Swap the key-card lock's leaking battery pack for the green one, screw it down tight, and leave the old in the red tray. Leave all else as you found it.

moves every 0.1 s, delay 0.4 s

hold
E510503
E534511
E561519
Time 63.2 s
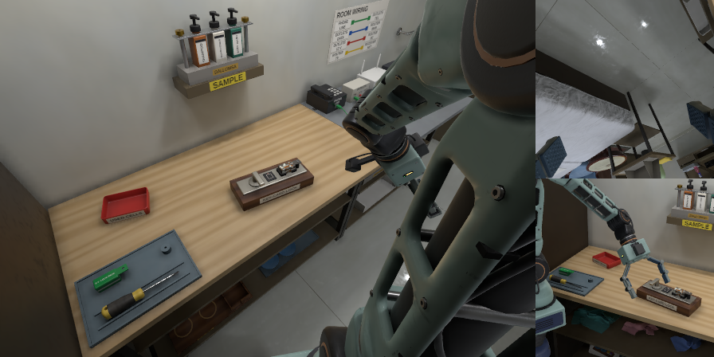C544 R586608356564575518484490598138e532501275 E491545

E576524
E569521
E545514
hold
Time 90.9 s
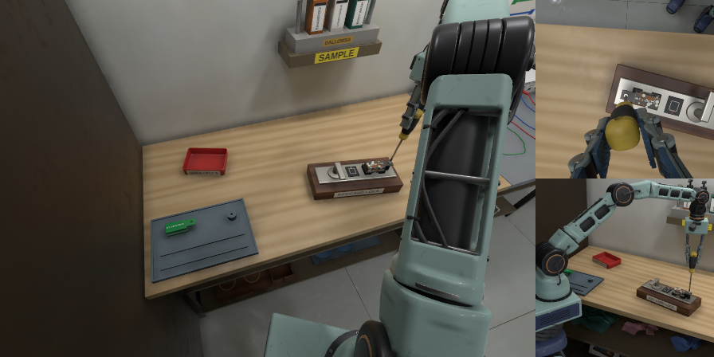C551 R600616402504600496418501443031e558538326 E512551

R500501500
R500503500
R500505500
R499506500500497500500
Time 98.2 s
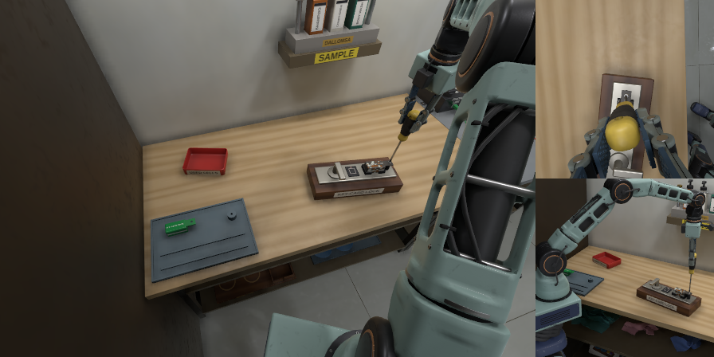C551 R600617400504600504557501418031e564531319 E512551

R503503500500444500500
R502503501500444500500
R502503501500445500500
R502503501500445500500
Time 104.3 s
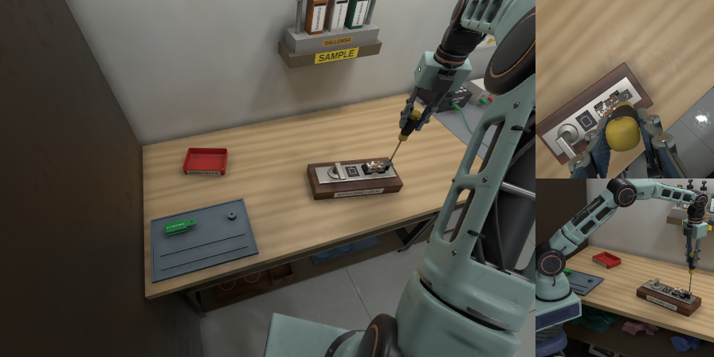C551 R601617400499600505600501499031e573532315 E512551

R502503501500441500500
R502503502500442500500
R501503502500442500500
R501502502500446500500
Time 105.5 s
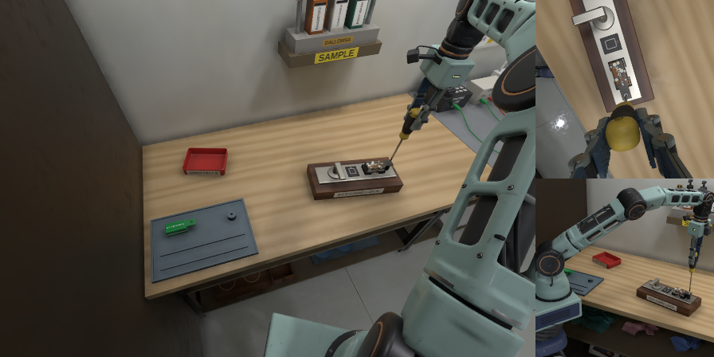C551 R602615401496600500510501599031e581539317 E512551

R497500499500559500500
R498500499500559500500e489490497
R498499500500558500500
R498500501500558500500
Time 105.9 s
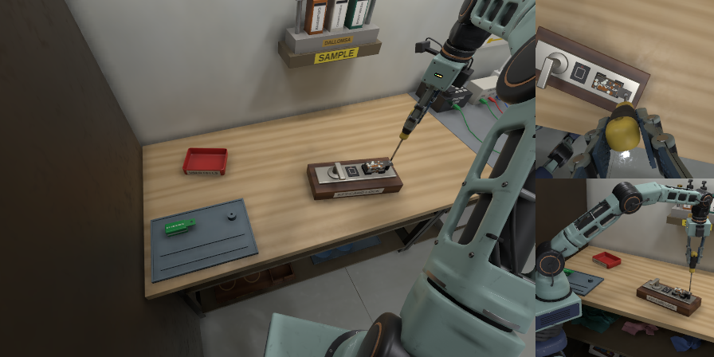C551 R602615400496600503577501564031e578535315 E512551

R498499501500558500500
R498499501500559500500
R499500501500559500500
R499501502500559500500
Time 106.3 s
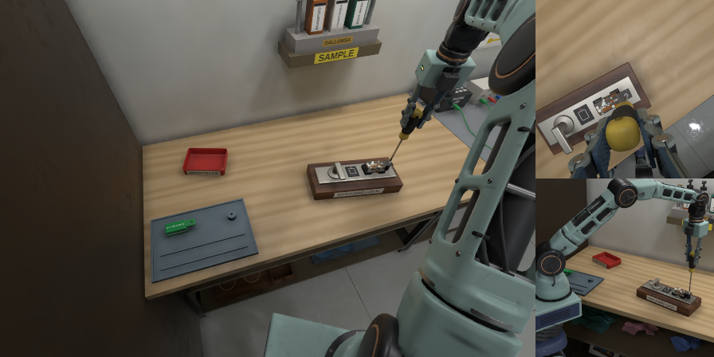C551 R601615400500600505598501481031e573531315 E512551

R499500502500559500500
R500499502500559500500
R500500502500558500500
R501500502500559500500
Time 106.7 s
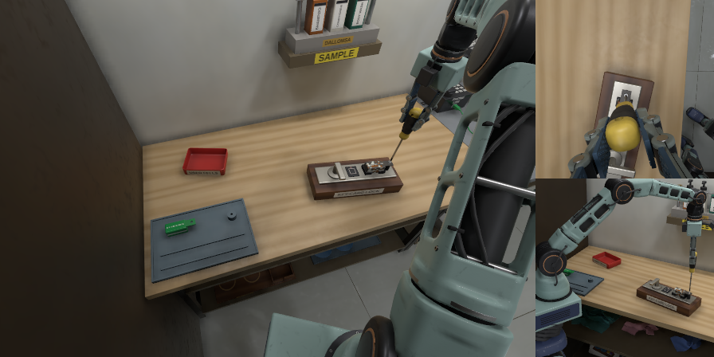C551 R600616400504600503537501407031e565531318 E512551

R501500502500559499500
R502500501500558499500
R502500501500558500500
R502500501501554500500
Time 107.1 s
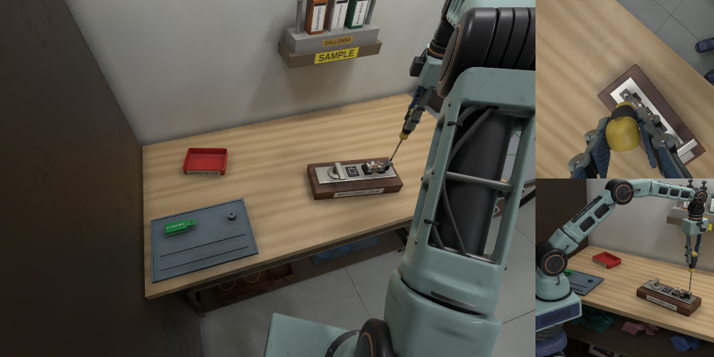C551 R600615401504600498450501413031e560535323 E512551

R501500501500535500500
R500499500500512500500
hold
hold
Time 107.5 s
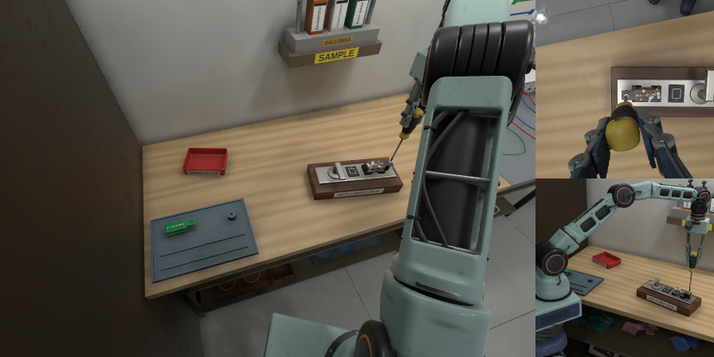C551 R601615402502600496402501481031e559540327 E512551

R500501500
R500503500
R500505500
R500506500500496500500
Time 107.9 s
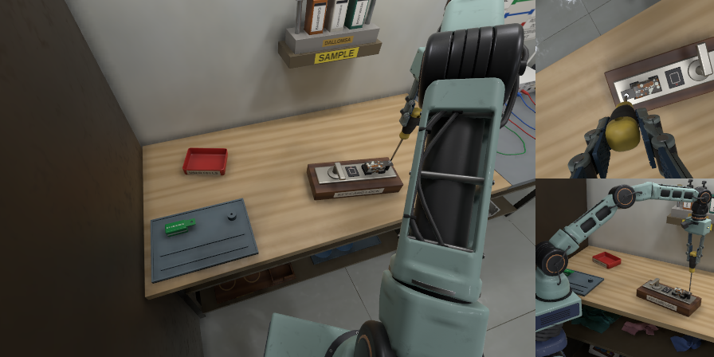C551 R601615402501600495400501492031e559541327 E512551

R499504500500477500500
R499503499500457500500
R499503499500447500500
R499503499500444500500
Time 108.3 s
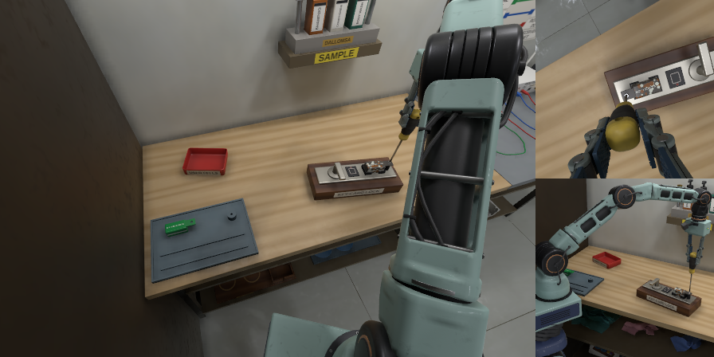C551 R601617402501600495401501489031e559541328 E512551

R500503499499444500500
R500503499499444500500
R500503498500444500500
R501503498500444500500e513491488
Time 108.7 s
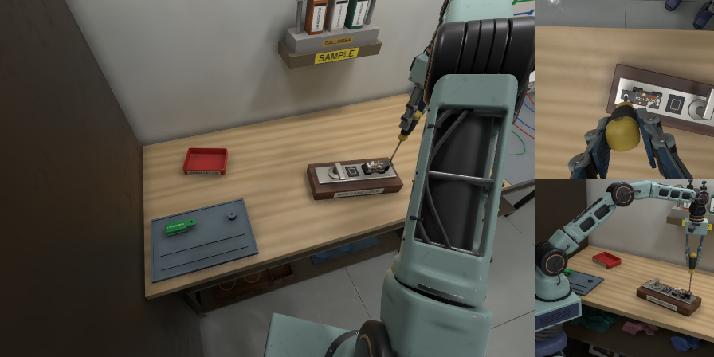C551 R600617402504600498432501426031e560537325 E512551

R501503498500445500500
R502503498499444500500
R502503498500445500500
R502503499500445500500
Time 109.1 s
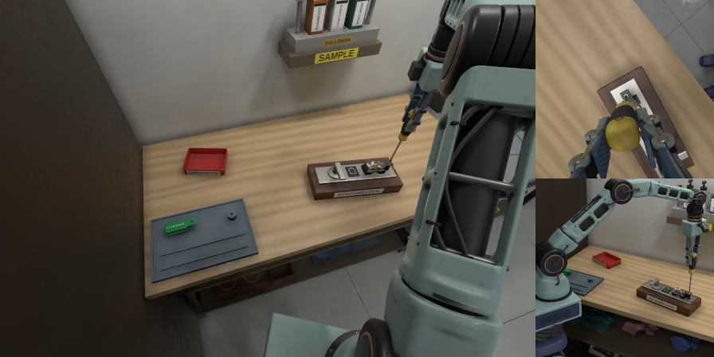C551 R600617401505600501499501400031e561533322 E512551

R502503499499444500500
R502503500499444500500
R503503500500444500500
R503503500500445500500
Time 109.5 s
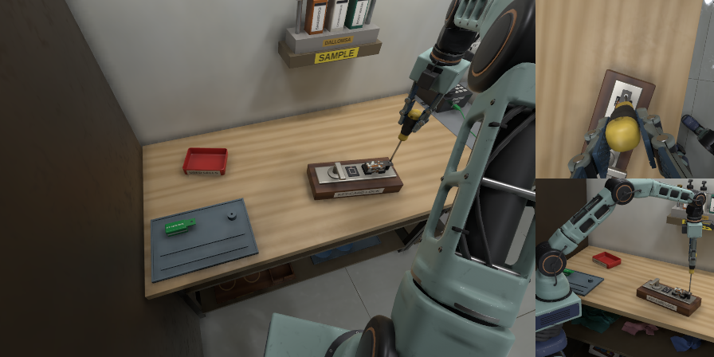C551 R600617400502600505580501440031e569530316 E512551

R502503500500444500500
R502503501500445500500
R502503501500444500500
R502503502500444500500
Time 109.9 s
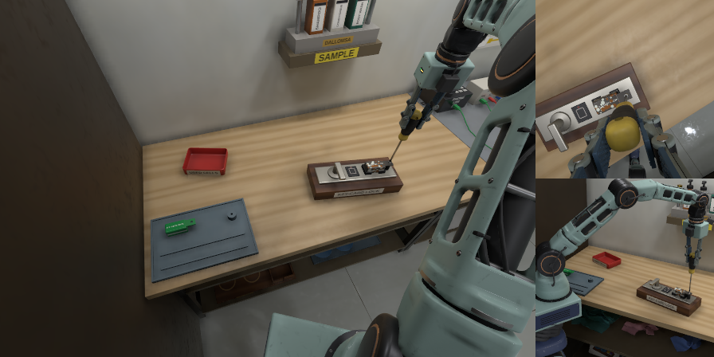C551 R601617400498600504598501519031e575533315 E512551

R501503502500444500500
R501503502500444500500
R501503502501444500500
R500503502501444500500
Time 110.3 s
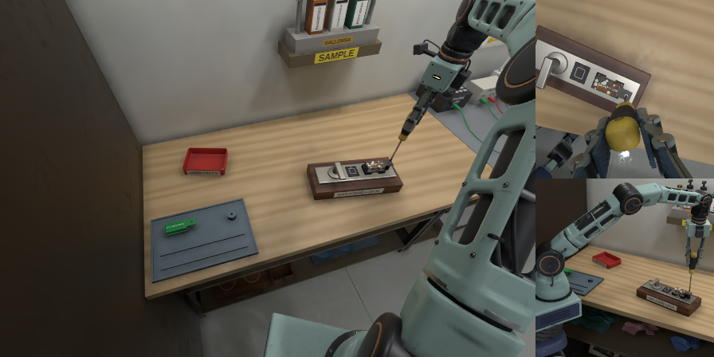C551 R602617400496600501553501585031e580537316 E512551

R500503502500444500500
R500502502500449500500
R500499501500468501500
R500495500501492501500
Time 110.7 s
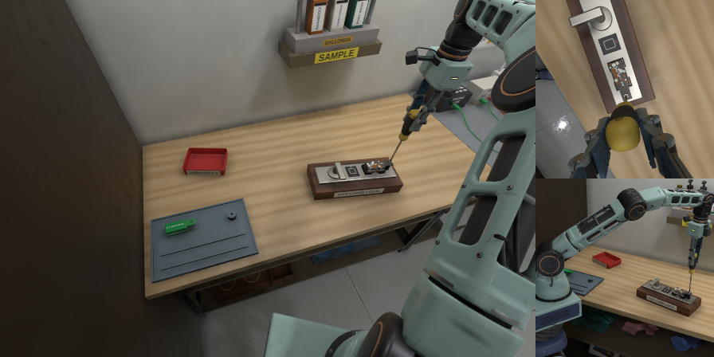C551 R602616401496600498472501596031e582542318 E512551

R501494499500522500500
R501497498500546500500
R500499499500557500500
R500500498500558500500e499490493
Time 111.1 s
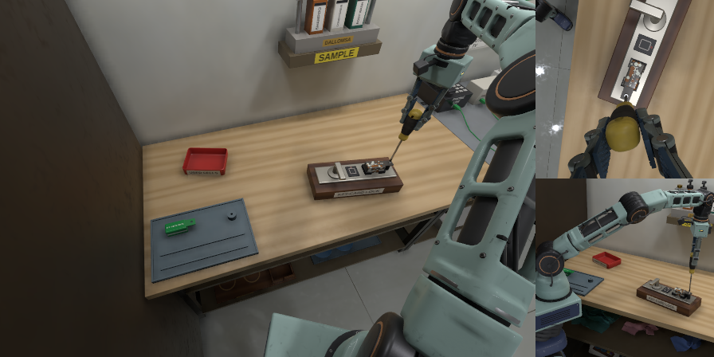C551 R601616401497600496432501573031e582544319 E512551

R500499498500558500500
R500499498500558500500
R499499499500558500500
R498500498500559500500
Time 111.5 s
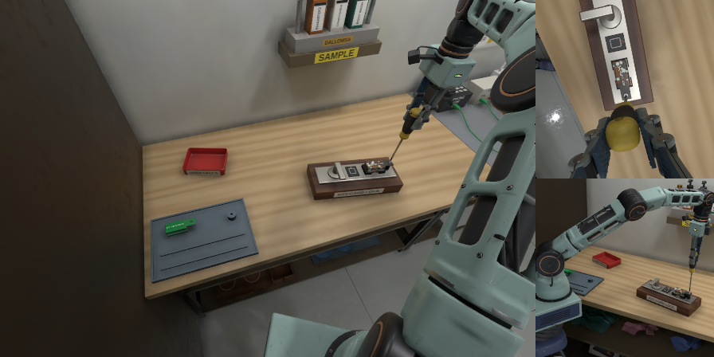C551 R602615401495600498492501600031e581541318 E512551

R498500498500559500500
R498499499500559501500
R498499500500559501500
R498499500500559500500
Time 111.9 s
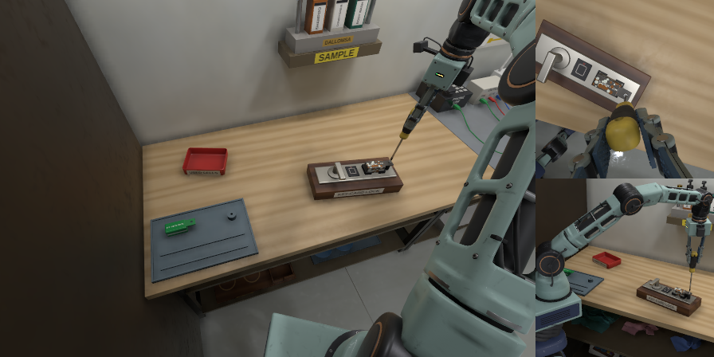C551 R602615400497600503579501561031e578535315 E512551

R497500500500558500500
R498500501500559500500
R499500501500559500500
R499500502500558500500
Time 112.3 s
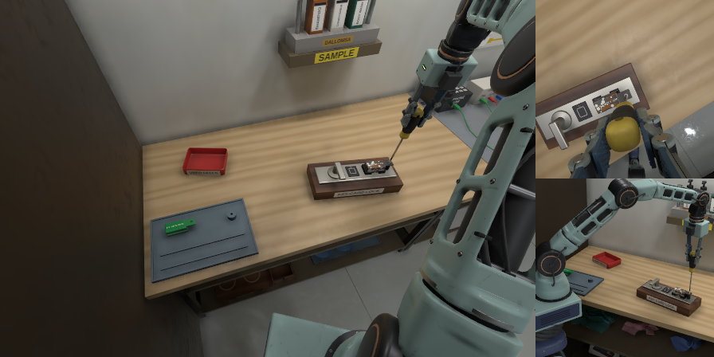C551 R601615400500600505597501477031e572531315 E512551

R499500502500558500500
R499500502500558500500
R500500502500559500500
R500500502500559500500
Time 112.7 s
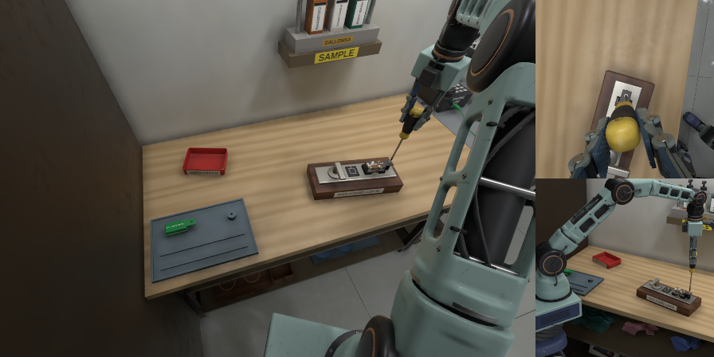C551 R600615400504600503543501410031e565531318 E512551

R501500502500559500500
R501500502500555500500
R501500502500534500500
hold
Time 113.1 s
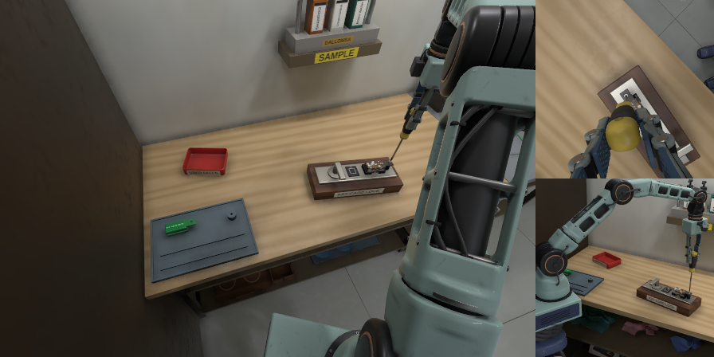C551 R600615401504600499458501409031e561535323 E512551

hold
R499500499500500500500
hold
hold
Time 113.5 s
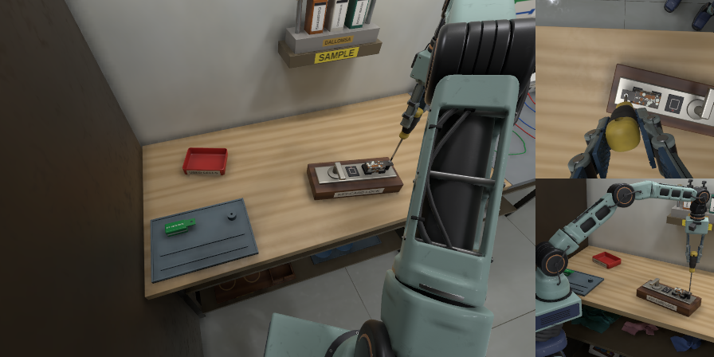C551 R600615402503600496418501443031e560538325 E512551

R500500500501500500500
R500502499
R500504499
R500506500500496500500
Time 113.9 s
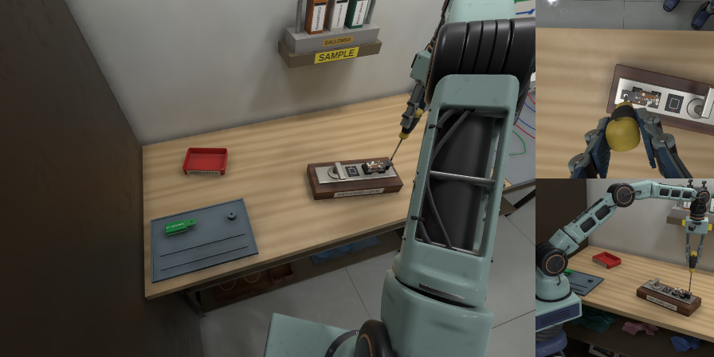C551 R600615402503600496418501443031e560538325 E512551

R499504500500476500500e505496496
R499503499500454500500
R499503498500443500500
R500503498500440500500
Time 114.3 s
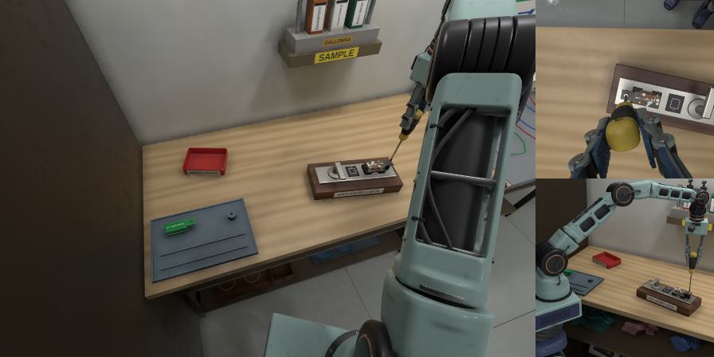C551 R600616401503600497419501441031e559537325 E512551

R501503498499441501500
R501503498499441501500
R501503498499440500500
R501503498500441500500
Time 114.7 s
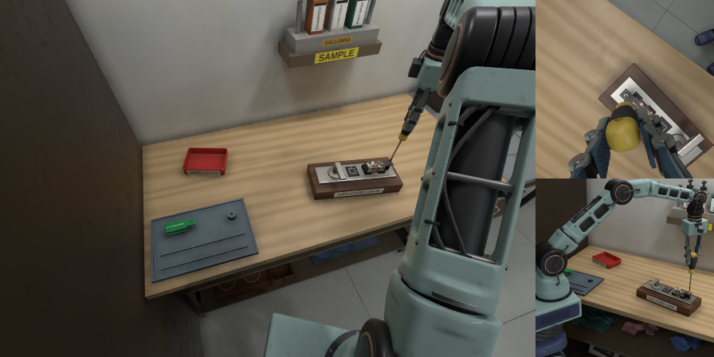C551 R600616401505600501484502401031e562533321 E512551

R502503499499440501500
R503503499499440501500
R502503499500440500500
R502503499500441500500
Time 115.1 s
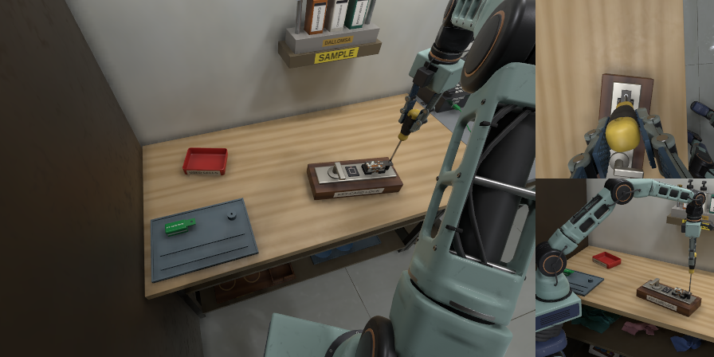C551 R600616400503600504566501425031e567530317 E512551

R502503500500441500500
R503503501499441500500
R502503501500441500500
R502503501500441501500
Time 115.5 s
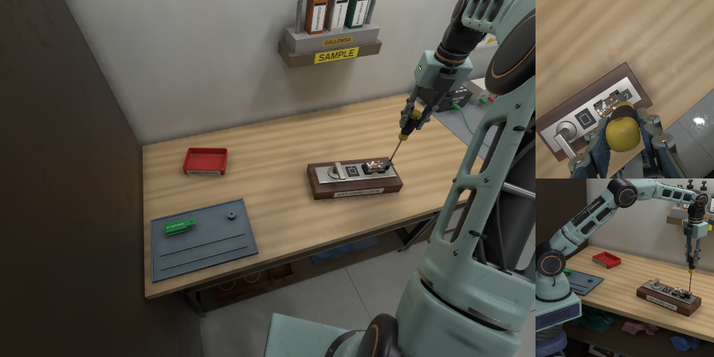C551 R601616400499600505600501504031e574532315 E512551

R501503501500441501500
R501503502500440500500
R500503502500440500500
R500503502500441501500e510513503
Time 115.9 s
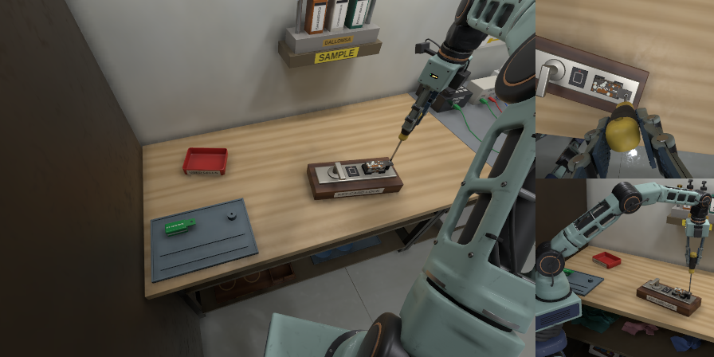C551 R601616400496600502560501580031e579537316 E512551

R500503501500441501500
R500503501500444501500
R500503501500465501500
R500503500500488501500
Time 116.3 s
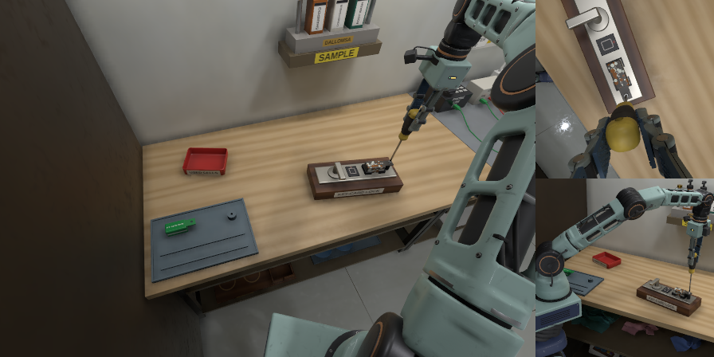C551 R602616401497600497476502597031e582542318 E512551

hold
hold
R500499500
R499494500
